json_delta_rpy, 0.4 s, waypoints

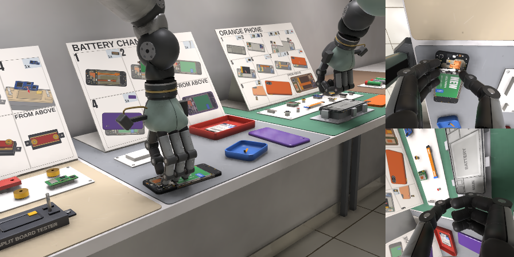R 517 -290 93, 50 -6 -86, -87 -1 -50, 0, tips 0 0 145, 23 11 108, 0 11 108, -23 11 108. L 381 297 28, -1 1 -100, 100 9 -1, 37, tips 0 28 144, 23 -27 146, 0 -27 146, -23 -27 146. Camera -276 615 318, 83 -48 -27, -51 -86 -6

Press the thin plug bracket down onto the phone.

{"right": {"position": {"x": -0.1, "y": 0.0, "z": 0.0}, "rotation": {"roll": 0.1, "pitch": 0.0, "yaw": 0.0}, "thumb": {"thumb_x": 0.0, "thumb_y": 0.2, "thumb_z": 0.1}, "index": {"index_x": 0.0, "index_y": -0.5, "index_z": -0.1}, "middle": {"middle_x": 0.0, "middle_y": 0.8, "middle_z": -0.1}, "ring": {"ring_x": 0.0, "ring_y": -0.5, "ring_z": -0.1}}, "left": {"position": {"x": -0.1, "y": 0.5, "z": -5.0}, "grip": 0.27, "thumb": {"thumb_x": 0.0, "thumb_y": -1.6, "thumb_z": 0.2}, "index": {"index_x": 0.0, "index_y": 2.2, "index_z": 0.2}, "middle": {"middle_x": 0.0, "middle_y": 1.8, "middle_z": 0.2}, "ring": {"ring_x": 0.0, "ring_y": 1.9, "ring_z": -0.1}}}
